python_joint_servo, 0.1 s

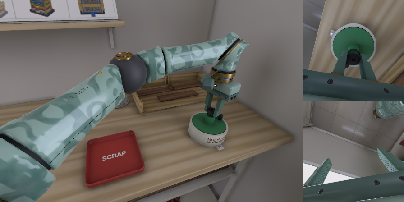R joints 124 15 64 107 18 127 6, 208 -580 1108, 0 0 -100, 0 100 0, 110. L joints 111 14 -92 54 -123 117 158, 640 128 991, 0 0 -100, 38 93 0, 29. Torso joints 244. Base. Head 37 33. Camera 180 53 1298, 67 50 -54, 60 -80 0
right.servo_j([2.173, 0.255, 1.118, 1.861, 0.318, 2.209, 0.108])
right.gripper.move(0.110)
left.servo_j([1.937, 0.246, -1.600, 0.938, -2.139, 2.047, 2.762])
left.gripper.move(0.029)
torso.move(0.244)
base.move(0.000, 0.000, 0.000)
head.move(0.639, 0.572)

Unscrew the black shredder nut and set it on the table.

right.servo_j([2.171, 0.255, 1.119, 1.861, 0.319, 2.209, 0.108])
left.servo_j([1.960, 0.243, -1.647, 0.940, -2.085, 2.014, 2.331])
left.gripper.move(0.044)
